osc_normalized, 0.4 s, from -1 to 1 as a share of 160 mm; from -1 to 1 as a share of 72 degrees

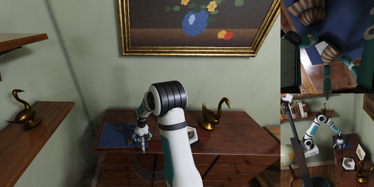R 534 -16 35, 0 0 -100, 13 -99 0, 73, tips 0 -44 147, 112 -36 130, 26 36 147, -26 36 147, -109 -35 133. Base. Camera 27 160 813, 78 -26 -56, -31 -95 0

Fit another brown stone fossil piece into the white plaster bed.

[0.003, 0.001, -0.017, 0.000, 0.000, 0.000, 0.26, 0.000, 0.040, 0.002, -0.001, 0.000, 0.001, -0.025, -0.032, 0.002, 0.025, -0.032, 0.002, 0.000, 0.000, 0.000, 0.000, 0.000, 0.000]
